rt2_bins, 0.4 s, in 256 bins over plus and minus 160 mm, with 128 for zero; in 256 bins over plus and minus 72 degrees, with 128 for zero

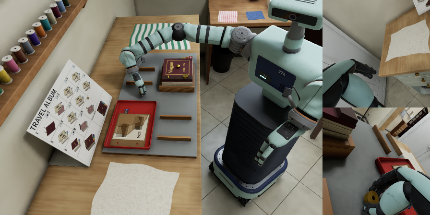R 553 -437 934, 0 0 -100, 17 99 0, 19, tips 13 23 104, 20 54 105, 6 55 105. L 497 259 1205, 0 0 -100, -100 0 0, 81, tips 13 10 103, 18 -89 104, 3 -90 105. Base. Camera 903 391 1798, -32 -58 -75, -82 56 -8

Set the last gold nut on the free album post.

0 128 128 173 128 128 139 244 128 131 127 128 125 127 128 125 127 128 128 128 128 128 128 0 128 128 128 128 128 128 128 128 128 128 128 128
